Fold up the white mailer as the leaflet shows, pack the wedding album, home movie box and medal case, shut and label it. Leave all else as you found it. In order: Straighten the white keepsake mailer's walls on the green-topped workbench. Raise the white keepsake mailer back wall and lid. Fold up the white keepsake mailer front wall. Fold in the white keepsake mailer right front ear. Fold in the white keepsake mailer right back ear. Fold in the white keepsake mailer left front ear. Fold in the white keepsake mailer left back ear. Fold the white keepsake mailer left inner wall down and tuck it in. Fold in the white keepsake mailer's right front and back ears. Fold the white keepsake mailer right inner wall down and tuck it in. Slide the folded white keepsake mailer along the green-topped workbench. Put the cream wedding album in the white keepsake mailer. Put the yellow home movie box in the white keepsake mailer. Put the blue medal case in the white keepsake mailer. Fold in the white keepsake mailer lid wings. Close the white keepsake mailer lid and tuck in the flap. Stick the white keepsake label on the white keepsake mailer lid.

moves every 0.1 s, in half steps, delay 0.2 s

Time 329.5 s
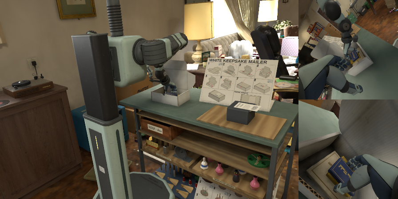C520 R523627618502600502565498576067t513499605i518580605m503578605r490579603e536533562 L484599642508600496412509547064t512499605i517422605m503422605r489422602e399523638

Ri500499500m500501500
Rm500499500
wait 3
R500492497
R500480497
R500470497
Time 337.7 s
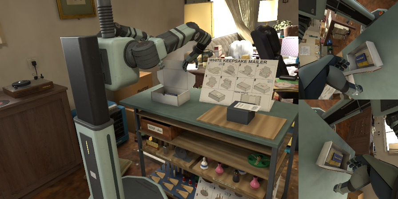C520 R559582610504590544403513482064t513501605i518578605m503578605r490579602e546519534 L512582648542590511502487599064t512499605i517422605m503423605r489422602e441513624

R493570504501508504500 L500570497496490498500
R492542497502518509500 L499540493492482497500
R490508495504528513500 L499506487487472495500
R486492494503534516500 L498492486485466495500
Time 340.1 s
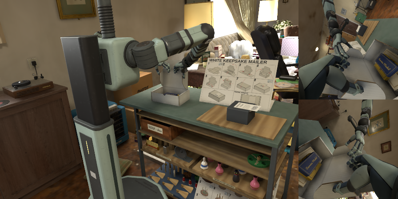C520 R542590614504590544435469569065t515500605i518578605m503578605r488579602e559520514 L516589633542590511421531553064t513500605i518424605m503423605r489423602e413523632

R520470490498468486500t498500500 L488470516515532505500t499500500
R510482493499480490500t497499500 L492482510510522502500
Rt498498500 L496494501
hold
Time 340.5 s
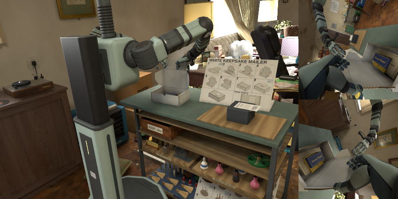C520 R546583610504590544418478553062t515503604i518578605m503578605r489579602e557514514 L512582637542590512434522572064t513498604i518422605m503422605r489422602e414517631

hold
R510500491495508513500t500502500i500498500m500498500r500499500 L488502505487490501500t500497500i500502500m500502500r500503501
R521504484492518524500t500506500i500495500m500495500r500495500 L478504515474482502500t500494500i500506500m500505500r500506501
R525506480491522529500t500509500i500491500m500492500r500492500 L475506517469478504500t500491500i500509500m500508500r500509500
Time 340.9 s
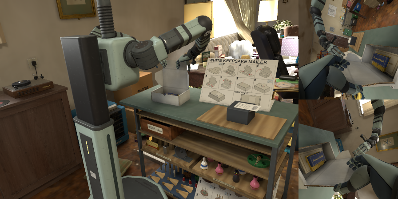C520 R547581610504590544414481548064t513501605i518578605m503578605r489578602e556513515 L512581637543590511439520576064t513499604i517422605m503422605r489422602e415516631

R522506480491520529500t499511500i500490500m500490500r500490500 L475506514469478504500t500489500i500510500m500510500r500511500
R521506481491520529500t499511500i500489500m500489500r500489500 L475504514469478501500t500490500i500510500m500511500r500510500
R521504484491520529500t500504500i500498500m500499500r500494500 L478504515469478501500t500496500i500505500m500505500r500505500
R519504485491520529500t501514498i500492499m500496499r500495500 L481506515470478503500t500497500i500504500m500505500r500503500
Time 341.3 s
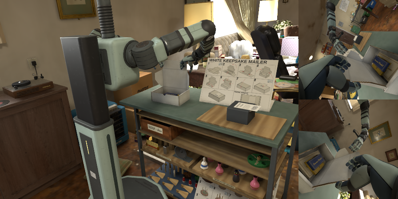C520 R551583607494592539425470559051t513508605i518571605m503572605r489572602e560519510 L508582640540592500429531563050t513492604i517430605m503428605r489429602e410521632

R517506490491522529500t500499500i500498500m500497500r500498500 L485506513470478503500m500501500
R516506491491522529500t500500499m500499500 L488504514469478501500t501488498i500508499m500504499
R516504494491520529500t501510498i500493499m500496500 L489504512469478501500t500499500i500501500m500501500
R516504494491520529500t500499500i499500500m500498500 L488504511470478503500t500493499i500504499m500503499
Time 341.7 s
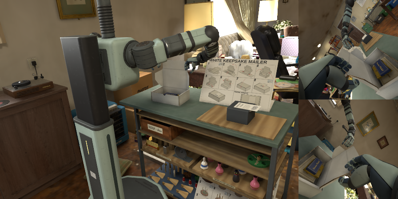C520 R556584603477591535446459573029t513520604i518561605m503564605r489563602e562525506 L503583644539590484419543540035t513485604i517438605m503437605r489437602e405526632

R514506495491520529500t500497501i500501500e505540487 L490504509470478503500t499504501i500497501m500500501
R514506495491520529500e503536492 L492506510469478501500
R510506496491520529500e504530496 L495506510469478501500
R510506499491520529500i500501500 L495508510470478503500t500502500i500499500
